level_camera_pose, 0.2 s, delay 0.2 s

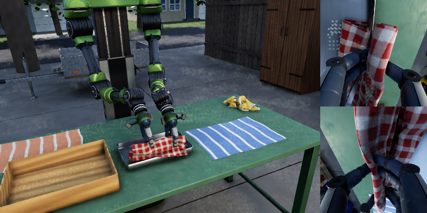R -70 571 931, 23 94 -25, -29 31 91, 0, tips 0 -6 144, 12 7 146, -12 9 146. L 36 597 968, 12 95 -29, 36 -32 -88, 0, tips 0 6 143, 12 -7 145, -12 -8 145. Base. Camera 673, -2 39 92, 100 5 0
R483643483523594475471531591000t500500500i500500500m500500500 L509649492512595471536468412000t500500500i500500500m500500500 B500500500

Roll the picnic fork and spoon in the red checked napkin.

R479646492519597485468520593000t500502499i500499500m500497499 L506653500508598481537479410000t500498499i500503499m500502498
